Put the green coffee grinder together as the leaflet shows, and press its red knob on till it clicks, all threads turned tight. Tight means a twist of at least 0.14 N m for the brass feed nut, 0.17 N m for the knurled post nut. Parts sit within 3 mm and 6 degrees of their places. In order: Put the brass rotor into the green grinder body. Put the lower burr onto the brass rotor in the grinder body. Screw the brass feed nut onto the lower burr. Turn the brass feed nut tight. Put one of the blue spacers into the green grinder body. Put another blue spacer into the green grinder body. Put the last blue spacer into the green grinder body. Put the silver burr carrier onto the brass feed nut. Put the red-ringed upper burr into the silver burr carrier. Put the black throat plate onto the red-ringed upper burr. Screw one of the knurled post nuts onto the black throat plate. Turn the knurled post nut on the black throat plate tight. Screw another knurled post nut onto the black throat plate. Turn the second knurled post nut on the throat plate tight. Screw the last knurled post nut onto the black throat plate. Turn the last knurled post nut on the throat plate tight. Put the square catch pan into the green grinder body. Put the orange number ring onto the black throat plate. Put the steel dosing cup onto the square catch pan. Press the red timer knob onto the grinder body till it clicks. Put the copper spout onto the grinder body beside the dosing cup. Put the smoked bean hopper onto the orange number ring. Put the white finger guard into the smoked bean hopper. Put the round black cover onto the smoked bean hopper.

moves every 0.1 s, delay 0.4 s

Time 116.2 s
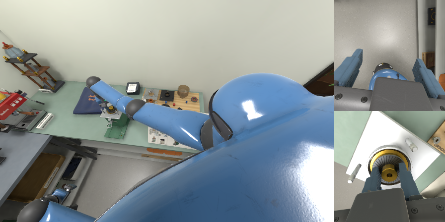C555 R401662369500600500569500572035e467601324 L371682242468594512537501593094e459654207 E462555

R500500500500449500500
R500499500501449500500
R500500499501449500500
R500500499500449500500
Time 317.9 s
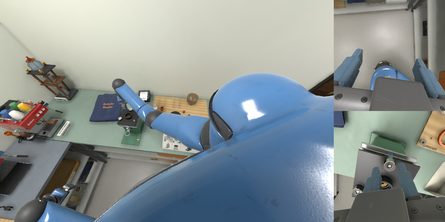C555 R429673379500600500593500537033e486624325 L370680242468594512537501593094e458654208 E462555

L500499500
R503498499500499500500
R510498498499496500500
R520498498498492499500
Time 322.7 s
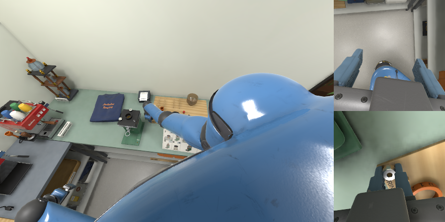C555 R462730385500600500531500595022e501630328 L370680242468594512537501593094e458654207 E462555

hold
L500499500
hold
R500498500
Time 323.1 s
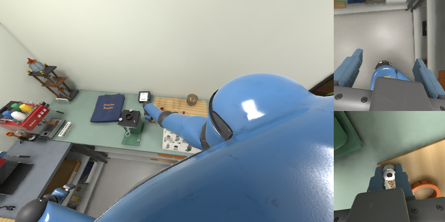C555 R462730385500600500531500595022e501630329 L370680243468594512537501593094e458654207 E462555

R500488499499498501500
R500475497499495502500
R500466492499493502500
R501460488498493502500
R499455484498492502500
R497452481498491502500
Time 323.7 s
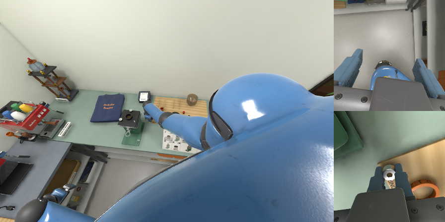C555 R462727385499600499529501596022e504635324 L371680242468594512537501593094e459654207 E462555

R494452478498490501500
R490453477499490500500
R485454476499490500500
R480456476500489500500
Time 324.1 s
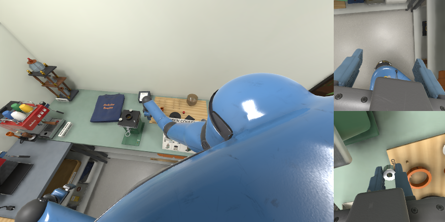C555 R462708379496600497517503598022e510642314 L370680243468594512537501593094e458654208 E462555

R475460476502488501500
R470464476505488502500
R467474476505487501500
R468487478503487499500
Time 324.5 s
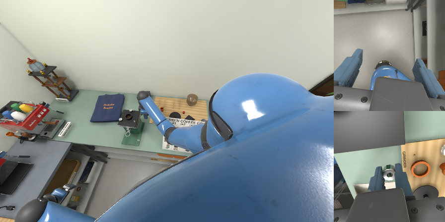C555 R457688369495600496502504600022e508644310 L370680243468594512537501593094e458654207 E462555

R477498484501490497500
R491506493499495496500
R499507498498499497500
R501505499
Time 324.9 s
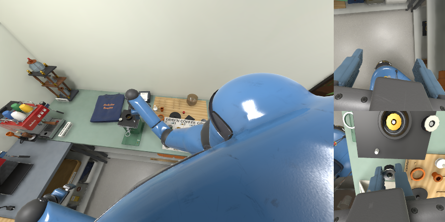C555 R443674359494600502482497598022e501642307 L370680243468594512537501593094e458654208 E462555

R501503500
hold
R500500499
hold
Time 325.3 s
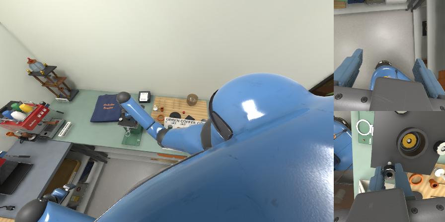C555 R440676355499600500476500597022e499641307 L371680242468594512537501593094e459654207 E462555

R500500500499499499500
hold
R500500500500500500500
hold
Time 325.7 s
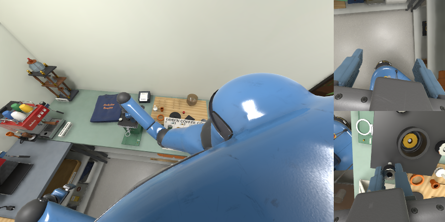C555 R439677355499600500476500597022e499641307 L370680243468594512537501593094e458654208 E462555

R500500500
R500502500
R500503500500501500500
R501504501
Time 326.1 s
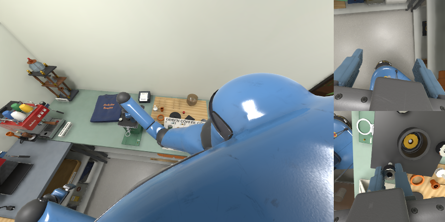C555 R439677355500600499475501597022e499641307 L370680242468594512537501593094e458654207 E462555

R501505501
R500505500
R500504499
R500504499501500500500
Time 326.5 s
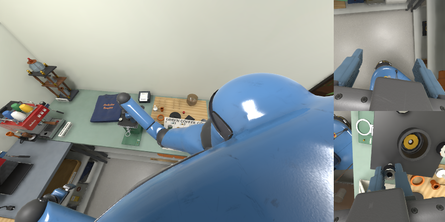C555 R439678355500600499476500597022e499641307 L370680243468594512537501593094e458654208 E462555

R500504500
R500503500
R500502500
hold
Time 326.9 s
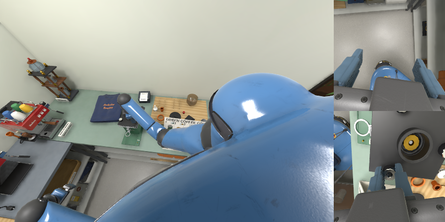C555 R439681355500600500476500597022e500641306 L370680242468594512537501593094e458654207 E462555

hold
R500501500500521500500
R500501500500542500500
R500502500500548501500
R500502500500549501500
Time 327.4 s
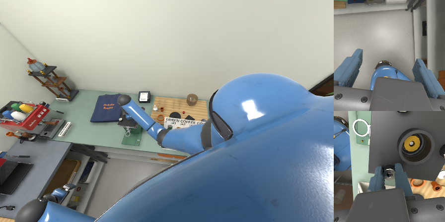C555 R439682356500600500476500597022e499642307 L370680243468594512537501593094e458654208 E462555

R501501500499550500490
R501501500499550500500
R501501500500549500500
R501501500500549500500
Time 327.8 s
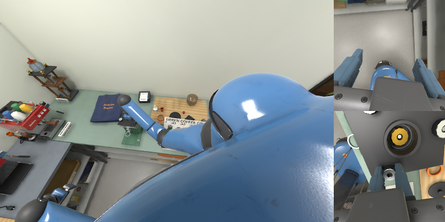C555 R439682356500600501534500594022e500642307 L370680243468594512537501593094e458654208 E462555

R501501500500549500500
R501501500500550500500
R501501500500550501500
R501501500500549501500
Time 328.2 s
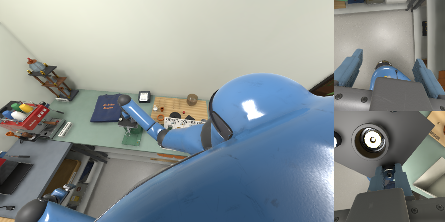C555 R439682356500600501589500545021e500642307 L371680243468594512537501593094e459654208 E462555

R501501500500549500500
R501501500500550500500
R501501500500549501500
R501501500500549501500
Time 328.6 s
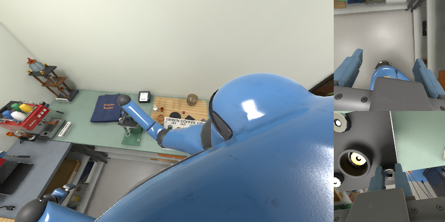C555 R439682356500600501596500471021e500642306 L371680243468594512537501593094e459654208 E462555

R501501500500549500500
R501501500500549500500
R501501500500549501500
R501501500500546500500
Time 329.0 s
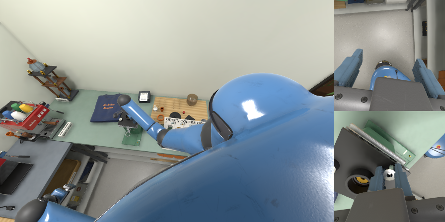C555 R439682356501600500550500414021e500641307 L371680243468594512537501593094e459654208 E462555

R501501500500528500500
R501501500500509500500
hold
R501501500500500500500
